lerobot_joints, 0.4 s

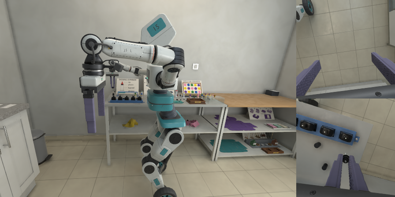R joints 81 62 -62 86 -96 109 -76, 480 -420 162, 0 -1 -100, 99 14 0, 15. L joints -12 115 11 72 114 -95 -12, 386 600 245, 0 0 -100, 0 100 0, 128. Torso joints 318. Base. Camera 254 1079 469, -11 -96 -28, -99 10 4
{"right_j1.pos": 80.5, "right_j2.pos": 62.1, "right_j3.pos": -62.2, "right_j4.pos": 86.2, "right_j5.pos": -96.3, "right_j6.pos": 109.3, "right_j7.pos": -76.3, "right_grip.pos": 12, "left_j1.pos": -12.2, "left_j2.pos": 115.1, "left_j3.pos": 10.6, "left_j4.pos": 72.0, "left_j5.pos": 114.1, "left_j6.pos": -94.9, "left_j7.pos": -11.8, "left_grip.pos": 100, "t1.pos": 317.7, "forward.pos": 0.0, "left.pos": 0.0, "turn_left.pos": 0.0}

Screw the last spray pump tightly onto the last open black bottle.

{"right_j1.pos": 84.1, "right_j2.pos": 58.2, "right_j3.pos": -66.7, "right_j4.pos": 87.5, "right_j5.pos": -94.3, "right_j6.pos": 108.1, "right_j7.pos": -85.9, "right_grip.pos": 0, "left_j1.pos": -12.2, "left_j2.pos": 115.3, "left_j3.pos": 10.8, "left_j4.pos": 71.7, "left_j5.pos": 114.3, "left_j6.pos": -95.2, "left_j7.pos": -12.0, "left_grip.pos": 100, "t1.pos": 314.6, "forward.pos": 0.0, "left.pos": 0.0, "turn_left.pos": 0.0}
